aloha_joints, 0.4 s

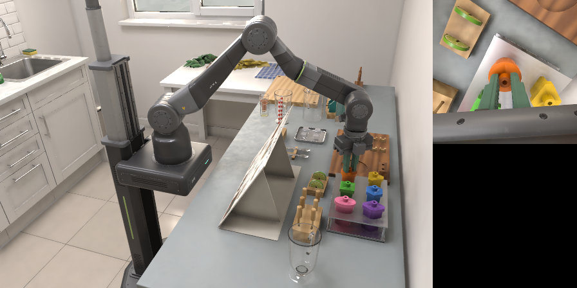R joints -9 57 58 0 65 64, 700 38 966, 0 1 -100, 82 57 0, 16. Torso joints 532. Base. Camera 705 -1079 1685, -34 80 -50, 93 36 -6
[-0.159, 0.990, 1.021, 0.009, 1.131, 1.125, 0.14, 0.532, 0.000, 0.000, 0.000]

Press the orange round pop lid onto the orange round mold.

[-0.160, 1.010, 1.021, 0.008, 1.112, 1.126, 0.00, 0.532, 0.000, 0.000, 0.000]
